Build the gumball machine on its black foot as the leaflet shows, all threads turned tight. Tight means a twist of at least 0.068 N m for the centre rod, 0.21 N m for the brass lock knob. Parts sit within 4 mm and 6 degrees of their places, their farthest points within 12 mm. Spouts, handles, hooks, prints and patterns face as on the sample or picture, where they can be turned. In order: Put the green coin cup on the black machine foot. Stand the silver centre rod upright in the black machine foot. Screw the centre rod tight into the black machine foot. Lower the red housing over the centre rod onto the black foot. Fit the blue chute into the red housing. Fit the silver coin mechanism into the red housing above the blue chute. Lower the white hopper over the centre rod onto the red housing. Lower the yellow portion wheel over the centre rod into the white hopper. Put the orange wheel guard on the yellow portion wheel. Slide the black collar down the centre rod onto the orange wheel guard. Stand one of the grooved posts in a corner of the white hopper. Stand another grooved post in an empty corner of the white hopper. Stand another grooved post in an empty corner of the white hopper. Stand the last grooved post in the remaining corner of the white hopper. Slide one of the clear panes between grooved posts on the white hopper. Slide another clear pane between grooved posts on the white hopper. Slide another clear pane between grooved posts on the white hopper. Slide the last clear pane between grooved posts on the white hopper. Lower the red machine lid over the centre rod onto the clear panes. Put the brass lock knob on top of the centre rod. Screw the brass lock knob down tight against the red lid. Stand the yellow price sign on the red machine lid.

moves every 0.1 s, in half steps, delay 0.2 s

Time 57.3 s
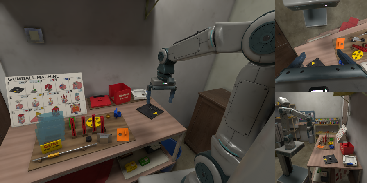C527 R535587396500600500402500478110e570499321

hold
B505500506
B517500520
B532501540
R496502504 B545502557
B552503565
B551503563
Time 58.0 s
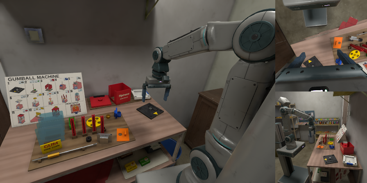C527 R524587403500600500405500469110e565499331

B543502553
B530501536
R503498497 B513501515
R504498499
hold
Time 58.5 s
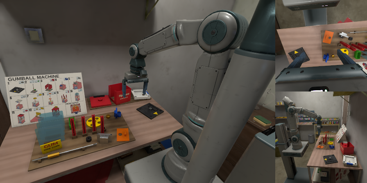C527 R502587411501600500411501454110e555499347

hold
hold
hold
hold
B500500500
